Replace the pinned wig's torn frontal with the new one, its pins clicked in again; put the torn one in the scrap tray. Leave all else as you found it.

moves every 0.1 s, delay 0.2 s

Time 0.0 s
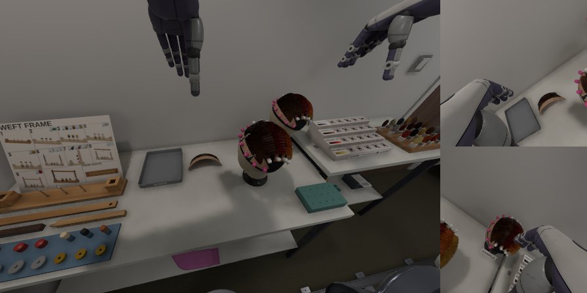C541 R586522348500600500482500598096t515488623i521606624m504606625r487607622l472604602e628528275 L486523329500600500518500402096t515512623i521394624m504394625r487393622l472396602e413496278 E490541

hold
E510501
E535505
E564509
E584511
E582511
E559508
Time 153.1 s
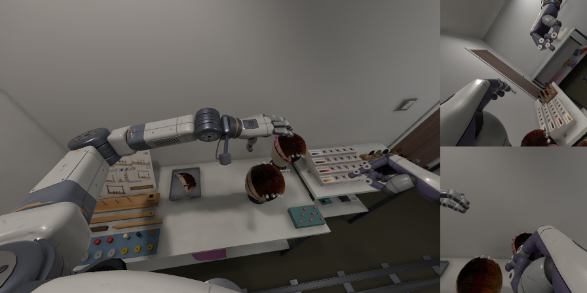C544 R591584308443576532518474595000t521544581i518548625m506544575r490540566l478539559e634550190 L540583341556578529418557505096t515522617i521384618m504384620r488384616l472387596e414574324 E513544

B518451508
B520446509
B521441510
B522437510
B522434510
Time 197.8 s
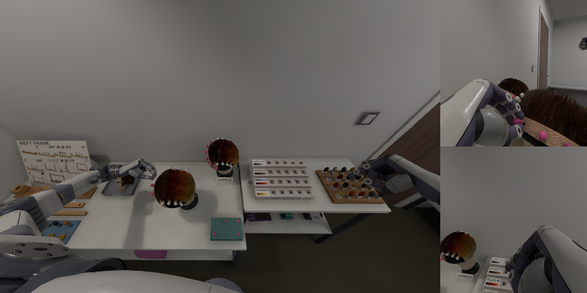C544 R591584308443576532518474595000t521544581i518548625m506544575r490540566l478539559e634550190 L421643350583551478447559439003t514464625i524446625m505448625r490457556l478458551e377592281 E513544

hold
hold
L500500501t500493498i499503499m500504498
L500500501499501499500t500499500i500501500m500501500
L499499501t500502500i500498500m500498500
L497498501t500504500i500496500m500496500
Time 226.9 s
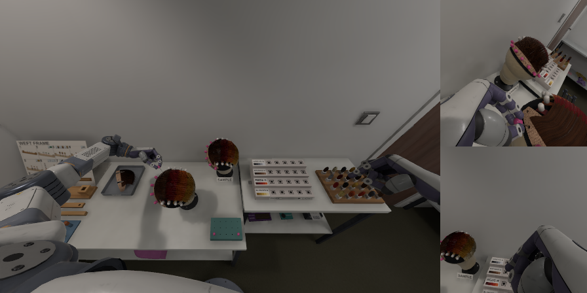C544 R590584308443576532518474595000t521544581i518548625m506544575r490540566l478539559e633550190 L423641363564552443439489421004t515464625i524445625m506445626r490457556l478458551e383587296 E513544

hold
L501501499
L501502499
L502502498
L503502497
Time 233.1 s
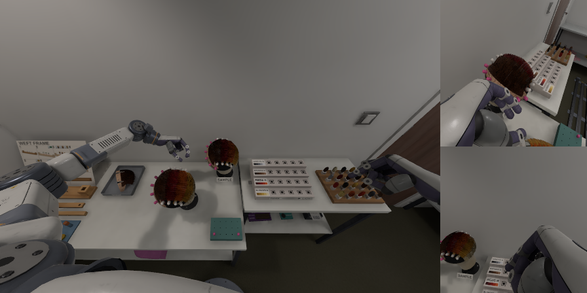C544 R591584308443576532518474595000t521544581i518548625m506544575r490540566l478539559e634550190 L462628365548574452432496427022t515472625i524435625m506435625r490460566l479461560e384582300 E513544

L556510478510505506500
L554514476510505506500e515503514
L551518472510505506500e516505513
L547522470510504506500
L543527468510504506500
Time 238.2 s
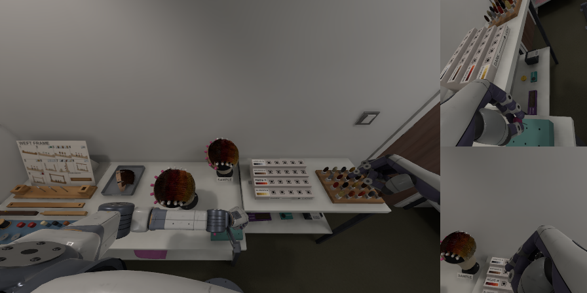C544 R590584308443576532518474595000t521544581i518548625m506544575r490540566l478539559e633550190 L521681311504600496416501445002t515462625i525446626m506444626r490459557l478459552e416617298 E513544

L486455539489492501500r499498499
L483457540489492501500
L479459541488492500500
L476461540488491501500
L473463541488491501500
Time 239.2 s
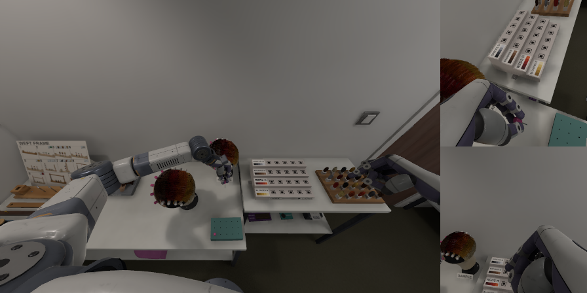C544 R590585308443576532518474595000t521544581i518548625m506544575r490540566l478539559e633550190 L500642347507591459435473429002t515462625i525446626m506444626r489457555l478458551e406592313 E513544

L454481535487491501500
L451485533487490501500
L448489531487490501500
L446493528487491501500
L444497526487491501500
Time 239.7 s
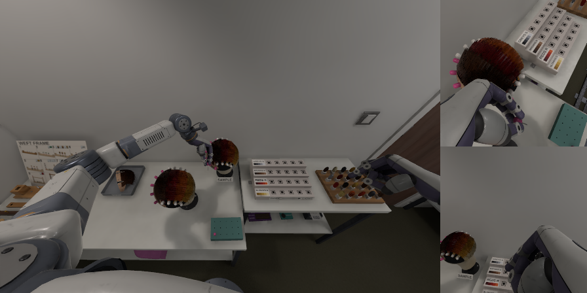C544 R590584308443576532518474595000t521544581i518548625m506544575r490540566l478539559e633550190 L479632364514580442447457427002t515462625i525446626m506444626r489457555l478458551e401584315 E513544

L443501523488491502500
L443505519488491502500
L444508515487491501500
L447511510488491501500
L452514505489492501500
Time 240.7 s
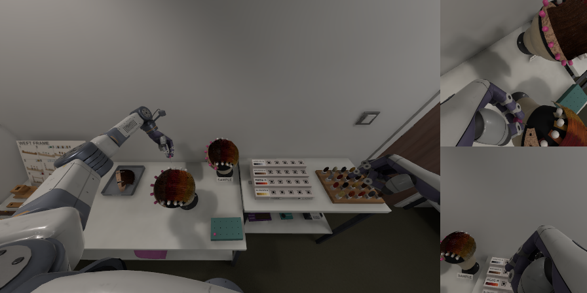C544 R590584308443576532518474595000t521544581i518548625m506544575r490540566l478539559e633550190 L433638375532554422468429437002t515462625i525446626m506444626r489457555l478458551e403583316 E513544

L503503494
L502501498
hold
hold
hold
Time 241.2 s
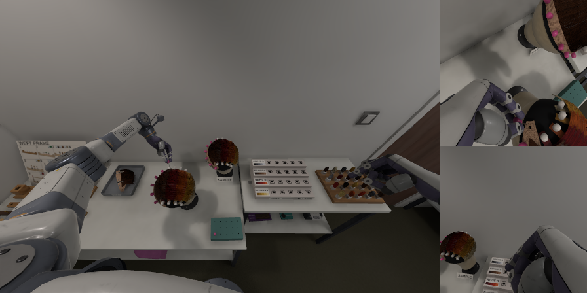C544 R590584308443576532518474595000t521544581i518548625m506544575r490540566l478539559e633550190 L433640371532553422469428438002t515462625i525446626m506444626r489457555l478458551e400583314 E513544

L500501498498502500500
L501502497497503501500
L502503497
L502502497
L501502497
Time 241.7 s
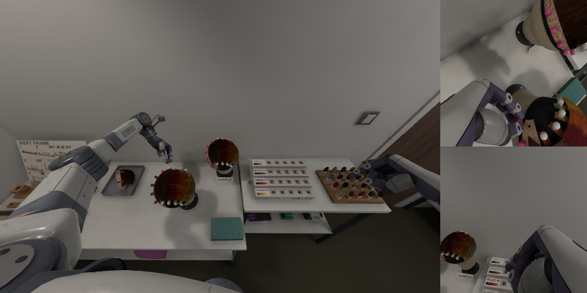C544 R590584308443576532518474595000t521544581i518548625m506544575r490540566l478539559e633550190 L434641370530551419468426441002t515462625i525446626m506444626r489457555l478458551e402583315 E513544

hold
L500501498
hold
L501501499
L501501499
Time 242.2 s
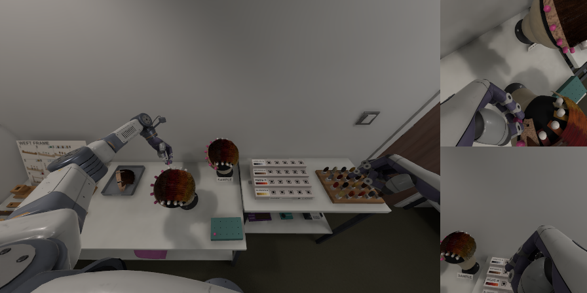C544 R591584308443576532518474595000t521544581i518548625m506544575r490540566l478539559e633550190 L434641369530551419468426441002t515462625i525446626m506444626r489457555l478458551e401583315 E513544

L501502497
L501502496
L502503496
L502503496
L502503495
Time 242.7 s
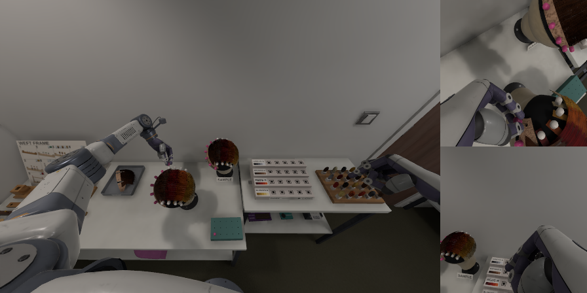C544 R590584308443576532518474595000t521544581i518548625m506544575r490540566l478539559e633550190 L434642368530551419468426441002t515462625i525446626m506444625r489457555l478458551e399584313 E513544

L501503495
L499500501
L499498503
hold
hold
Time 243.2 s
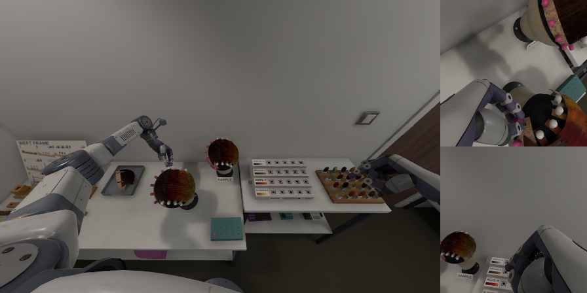C544 R590584308443576532518474595000t521544581i518548625m506544575r490540566l478539559e633550190 L435643367530551419468426441002t515462625i525446626m506444625r489457555l478458551e399584313 E513544

hold
hold
L499500501501499500500t501493498i499503499m500504498
L499500502503497499500t499500500i500501500m500501500
L499500503t500502500i500498500m500498500
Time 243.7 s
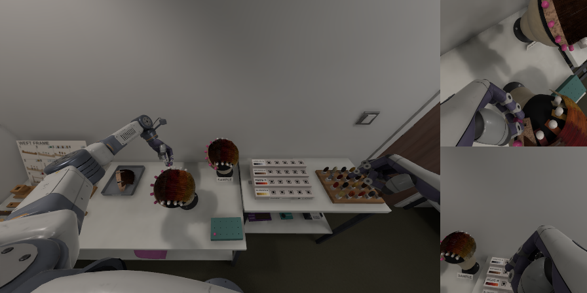C544 R590584308443576532518474595000t521544581i518548625m506544575r490540566l478539559e633550190 L435642367530551419468426441002t515462625i525445626m506444625r489457555l478458551e399584313 E513544

L498499505t500504500i500496500m500496500
L498497507t500508499i500491500m500492499r500501502l500501501
L497495508i499493499m500493499r501504504l501503503
L498495508t500503500m500498500r500501505l500501504
L497496506t501500500i499500500r500501503l501502504
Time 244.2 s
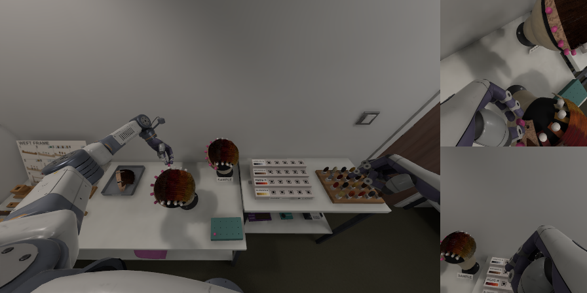C544 R591584308443576532518474595000t521544581i518548625m506544575r490540566l478539559e634550190 L434642369532553421469428439015t515468625i525439626m506438625r490458557l478458551e399584313 E513544

L498497504r500499505l501501506
L499499502
hold
Lr500500502
hold
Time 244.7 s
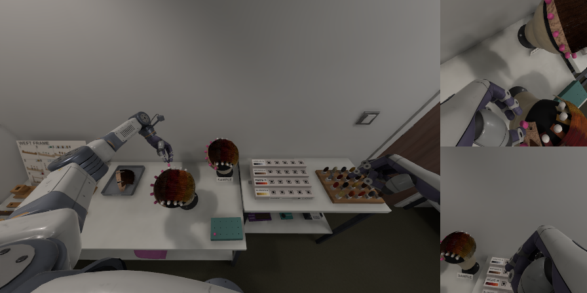C544 R590584308443576532518474595000t521544581i518548625m506544575r490540566l478539559e633550190 L433640372532553421469428439017t515469625i524437626m506437626r490459564l479461559e401583315 E513544

Lt500494500i500506500m500505500r500501502
Lr500501501
L501500500t500494500i500507500m500506500
Lt500495500i500507500m500506500
L502502496t500495500i500506500m500506500
L504507488t500495499i500505499m500506499
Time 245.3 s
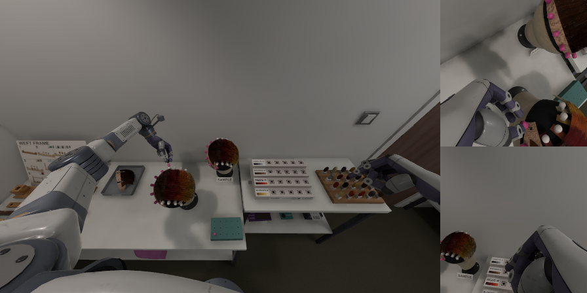C544 R590584308443576532518474595000t521544581i518548625m506544575r490540566l478539559e633550190 L433640372532553421469428439005t515463625i524444626m506443626r490460566l479461559e401583315 E513544

L505509484t500496499i499504499m500502499
L505507486t500490497i498506498m500505498r500500498l500500499
L504506490t501483493i497509496m499508496r500500497l500500497
L504507489t502480491i497511495m499510495l501500497
L505508488t502480491r500500497
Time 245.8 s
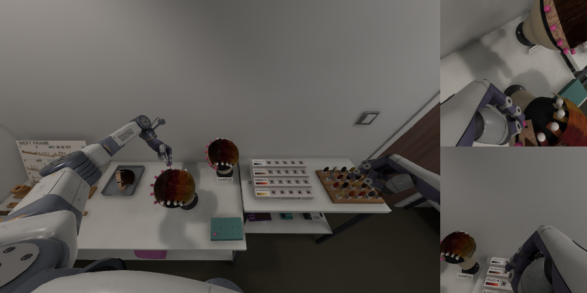C544 R591584308443576532518474595000t521544581i518548625m506544575r490540566l478539559e634550190 L435643368532553422469428438000t516457624i524449626m506448625r490460565l479461559e397585311 E513544

L505507489r500500497l501499497
L505506491
Lr500500497l500500498
L504506493r500500497l500500498
hold
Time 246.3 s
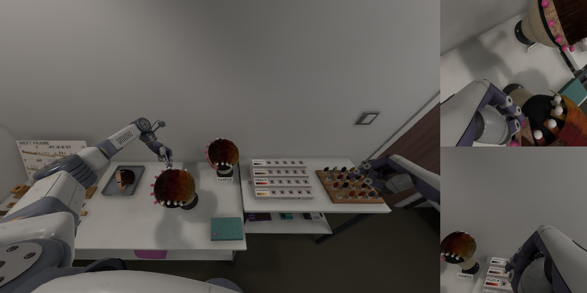C544 R591584308443576532518474595000t521544581i518548625m506544575r490540566l478539559e634550190 L436644365533553422469428438000t515456623i524450625m506450624r490460561l479460554e395585309 E513544

Lr500499498l500499498
hold
L503503497t502490496i498504498m500502498r500500501l500500501
L502500501t501505500i500493500m500492500r500501504l500500504
L500498505t500515501i500486500m500485501r500501508l500501504
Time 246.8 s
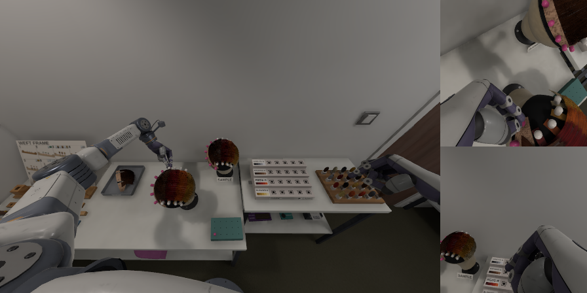C544 R591584308443576532518474595000t521544581i518548625m506544575r490540566l478539559e634550189 L435644365533553422469428438000t515456623i524450625m506450624r490459558l479460552e395585309 E513544

L499495510t500517502i501486501
L501489515502501500500i500490500m500491501r499499503l501502503
L507482517504503500500t500505500r499499501l501501503
L522478512507505500500r500500501l500500502
L536476504510507500500r500500501
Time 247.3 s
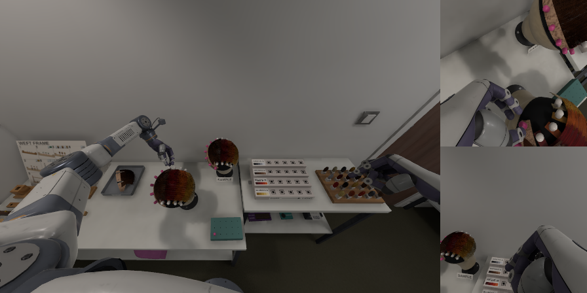C544 R590584308443576532518474595000t521544581i518548625m506544575r490540566l478539559e633550190 L435641369531554422468429438022t515472625i524435626m506435625r490460565l479462557e399584313 E513544

L549477495511508499500l500499501e495495498
L553479490512508499500e495496498
L556483485512509499500e497499498
L556487481512509499500e500503499
L554492477512509498500e501504499
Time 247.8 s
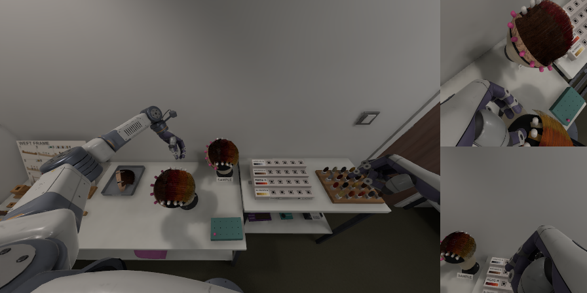C544 R590584308443576532518474595000t521544581i518548625m506544575r490540566l478539559e633550190 L455631370523567429460440431023t515472624i524434625m506434625r490460566l479461559e398582313 E513544

L553497474513510498500
L551503470514510498500
L549508466514510499500
L544515463515511499500
L539520461515511498500
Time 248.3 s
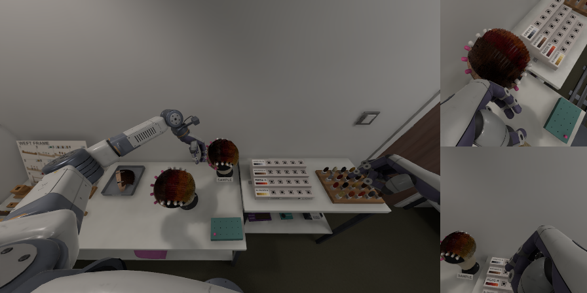C544 R590584308443576532518474595000t521544581i518548625m506544575r490540566l478539559e633550190 L480630358513581442447457427023t515472624i524434625m506434625r490460566l479461559e399585313 E513544

L532527459515511498500
L526531459514511498500
L520537458514511499500
L514540459514510499500
L508543460513509499500e494519482
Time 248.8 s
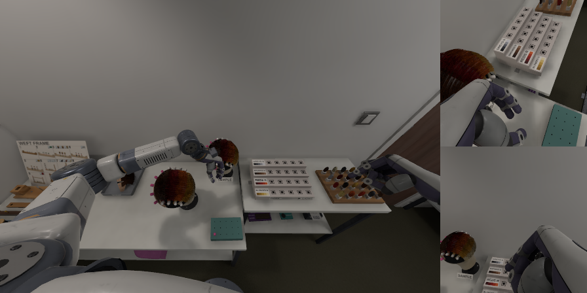C544 R590584308443576532518474595000t521544581i518548625m506544575r490540566l478539559e633550190 L497642339506592462432476430023t515472624i524434625m506434625r490460566l479461559e400594308 E513544

L502545462512509498500
L498548464512509499500
L494548466512508499500
L492549468511507499500
L489549470510507499500
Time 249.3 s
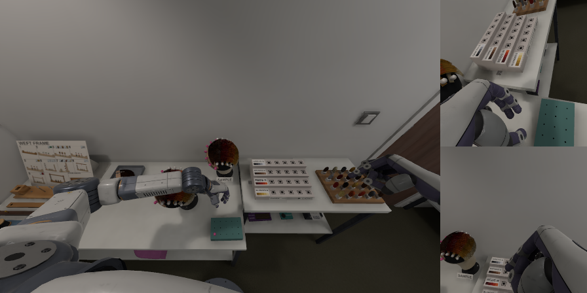C544 R590584308443576532518474595000t521544581i518548625m506544575r490540566l478539559e633550190 L499664321503598482422491438023t515472624i524434625m506434625r490460566l479461559e397604298 E513544

L488549473509507499500
L487546476509507499500
L488543480508506499500
L490538485507505500500
L493533491505503500500e503511487
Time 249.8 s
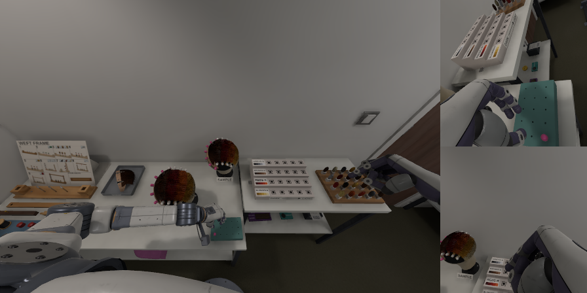C544 R590584308443576532518474595000t521544581i518548625m506544575r490540566l478539559e633550190 L494687308504600497415502448023t515472624i524434625m506434625r490460566l479461559e393612284 E513544

L497528496e506509492
L499522500
L500516500
L499509500
hold
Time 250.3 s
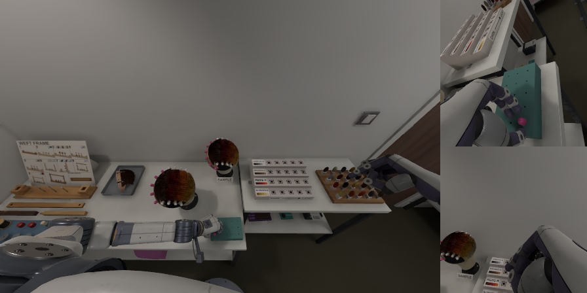C544 R590584308443576532518474595000t521544581i518548625m506544575r490540566l478539559e633550190 L491701305504600503413505451023t515472624i524434625m506434625r490460566l479461559e396616279 E513544

hold
L502499500
L504499500
L504499500
Lt500499500
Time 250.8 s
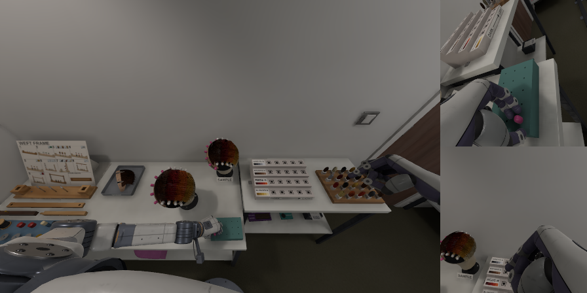C544 R590584308443576532518474595000t521544581i518548625m506544575r490540566l478539559e633550190 L492702305504600503413505451024t515473624i524434625m506434625r490460566l479461559e396617279 E513544

hold
hold
Lt500496500i500504500m500505500
hold
Lt500496500i500504500m500505500
Lt500497500i500504500m500505500
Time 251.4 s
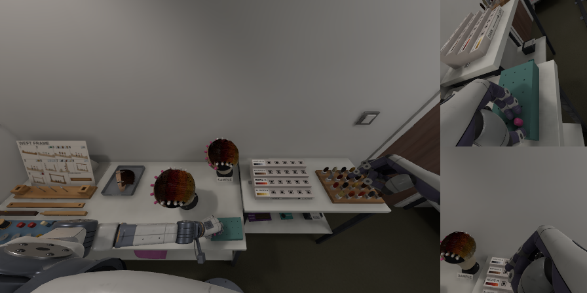C544 R590584308443576532518474595000t521544581i518548625m506544575r490540566l478539559e633550190 L492702305504600503413505451017t515469624i524437625m506438625r490460566l479461559e397617279 E513544

Lt500497500i500504500m500505500
Lt500497500i500505500m500505500
Lt500496500i500505500m500505500
Lt500496500i500505500m500505500
Lt500501500i500505500m500500499
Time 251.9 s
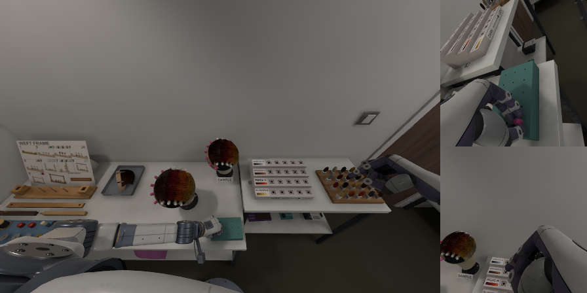C544 R590584308443576532518474595000t521544581i518548625m506544575r490540566l478539559e633550190 L492702305504600503413505451007t515465624i524443625m506445626r490460566l479461559e397617279 E513544

Lt500497499i499501499m500502498
Lt500492497i499502498m500504497r500500497l500500498
L500500500t500493498i499500499m500502499
Lt500495499r500500497l501500497
L501498500t500493498i499503499m500503499r500500497
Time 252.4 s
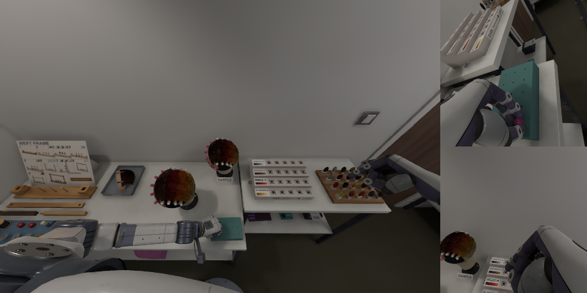C544 R590584308443576532518474595000t521544581i518548625m506544575r490540566l478539559e633550190 L492702305504600503413505451004t515464624i524444625m506446625r490460564l478461558e397617279 E513544

L500496500i499504499m500504499r500500497l501499498
L500493500t500492498r500500497l500500498
L500489500r500500497l500500498
L500482500i499504498m500504498l500500498
L500475500i499505498r500499497l500499498
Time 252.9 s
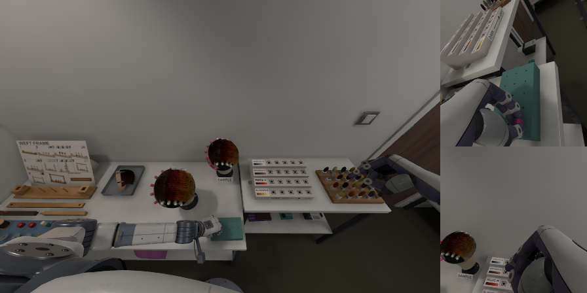C544 R590584308443576532518474595000t521544581i518548625m506544575r490540566l478539559e633550190 L492700305504600503413505451004t515464624i524444625m506446626r490460560l479460554e396616280 E513544

L496469500503500499500t501492497m499505498l500499498
L491466499509501498500t501491497
L483467497515502497500
L477470496519503496500t500490497r500499499l500499499
L472474496520503496500i499505498
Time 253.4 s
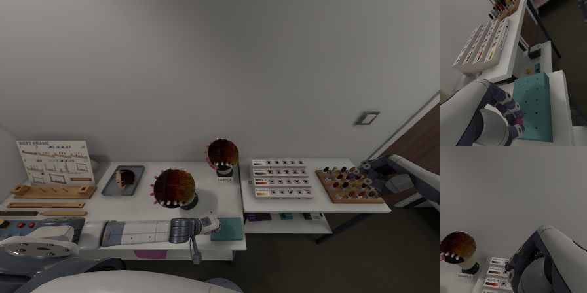C544 R590585308443576532518474595000t521544581i518548625m506544575r490540566l478539559e633550190 L489685305507599513413512453003t516464624i524444625m506446625r490459557l478459552e388610276 E513544

L470478495521503496500r500499499e472481462
L469481495521502496500r499499499
L469483494520502496500
L470485494519503497500
L472488494518503498500
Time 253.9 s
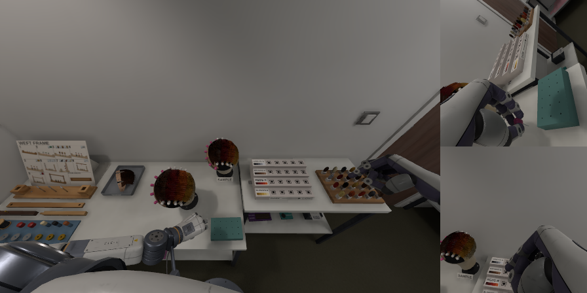C544 R590584308443576532518474595000t521544581i518548625m506544575r490540566l478539559e633550190 L476673304514588545413533464003t515463624i524445625m506446625r490458556l478458551e375601257 E513544

L473491494517502498500e489482474
L471492494517502497500e488478494
L469491494519503497500
L467490494520503496500
L466490493521503496500
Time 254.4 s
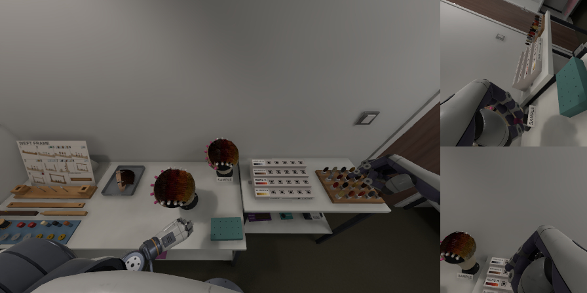C544 R590584308443576532518474595000t521544581i518548625m506544575r490540566l478539559e633550190 L462667303520571568413545479003t515463624i524445625m506446625r489458556l478458551e368591249 E513544

L466491493521503496500
L467492493521503496500
L467493494521503496500
L468494495521502496500
L470495497521502496500
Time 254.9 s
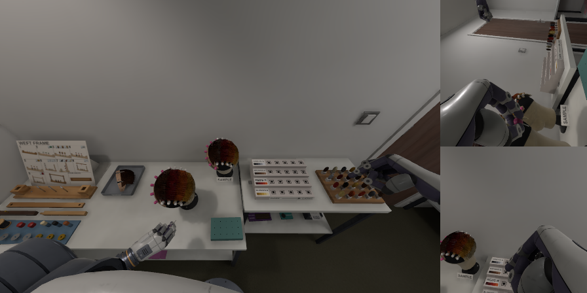C544 R590584308443576532518474595000t521544581i518548625m506544575r490540566l478539559e633550190 L446661300529542586416555501003t515463624i524445625m506446625r489458556l478458551e366585251 E513544

L472496500520502496500
L476497503519502497500
L481498505517502497500
L488499510514501498500
L494500515511501498500t499494498i499503499m500503498r500499500
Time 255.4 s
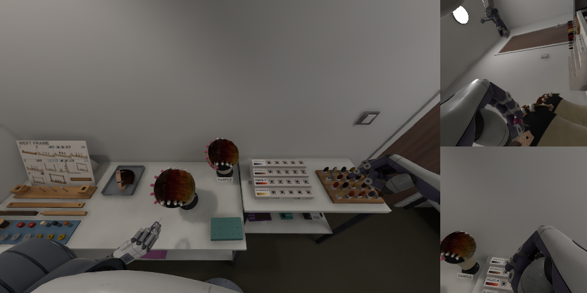C544 R591584308443576532518474595000t521544581i518548625m506544575r490540566l478539559e633550190 L433658300534511593420556523003t515463624i524445625m506446625r489458556l478458551e368590249 E513544

L499500517507500499500
L503500517
L503500513501500500500t500493498
hold
hold
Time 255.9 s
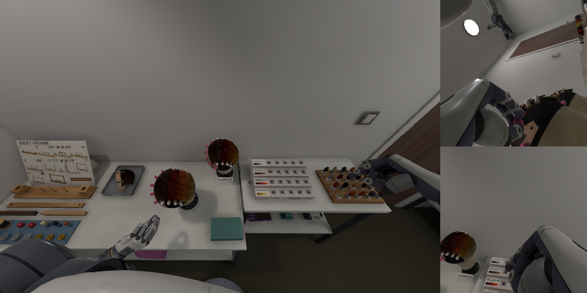C544 R590584308443576532518474595000t521544581i518548625m506544575r490540566l478539559e633550190 L433658307535499594422555530004t515464624i523444625m506446625r490457556l478458551e370595250 E513544

hold
L501500500
L501500503501500500500
L501501505
L501501505
L502500504
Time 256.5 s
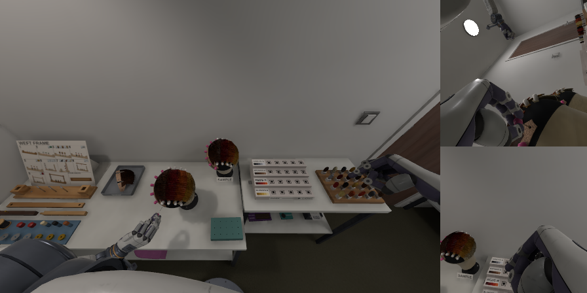C544 R590584308443576532518474595000t521544581i518548625m506544575r490540566l478539559e633550190 L433658309535499594422554530004t515464624i523444625m506446625r490457556l478458551e371596251 E513544

hold
L501500502
L500500502
L500500502
L501500502
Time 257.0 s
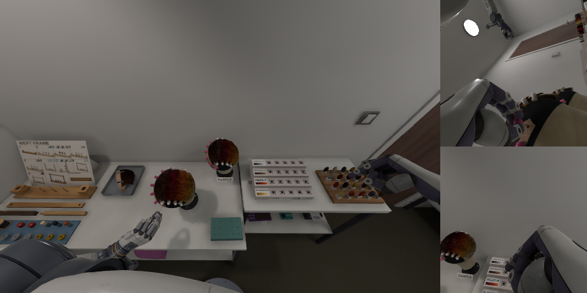C544 R590584308443576532518474595000t521544581i518548625m506544575r490540566l478539559e633550190 L433658310535499594422554530004t515464624i523444625m506446625r490457556l478458551e371596251 E513544

L501500502
L501500503
L501500504
L502501505
L502501505
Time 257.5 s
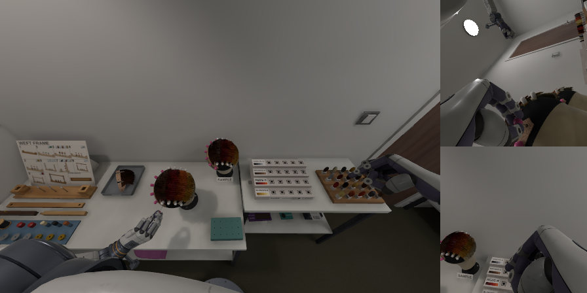C544 R590584308443576532518474595000t521544581i518548625m506544575r490540566l478539559e633550190 L434658312535498594422554530004t515464624i523444625m506446625r490457556l478458551e371596252 E513544

L502500505
L501500506
L502500506
L502500506
hold
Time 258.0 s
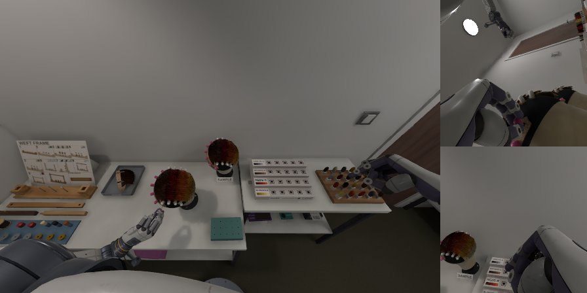C544 R590584308443576532518474595000t521544581i518548625m506544575r490540566l478539559e633550190 L435658314535499594422554530004t515464624i523444625m506446625r490457556l478458551e372597252 E513544

Lt500491497
L500500500t500490497i499505499m500504499
hold
hold
hold
